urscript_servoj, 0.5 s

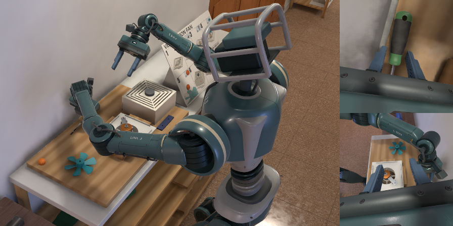R joints 71 18 -41 83 -81 86 -47, 504 19 302, -7 81 -58, 97 19 14, 55. L joints 72 16 -72 52 -101 67 -49, 649 70 46, 23 -35 -91, -97 -19 -17, 42. Torso joints 417. Base. Camera -382 1054 1220, 42 -65 -63, -81 -58 6
servoj([1.2413, 0.3179, -0.7086, 1.4419, -1.4221, 1.5020, -0.8165]) # right
rq_move(128) # right
servoj([1.2649, 0.2723, -1.2639, 0.9054, -1.7610, 1.1645, -0.8631]) # left
rq_move(159) # left
set_torso([0.417])
set_base([0.000, 0.000, 0.0000])

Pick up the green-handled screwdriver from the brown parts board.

servoj([1.2636, 0.2716, -1.2642, 0.9032, -1.7615, 1.1624, -0.8651]) # left
rq_move(177) # left
set_base([0.000, 0.000, 0.0001])
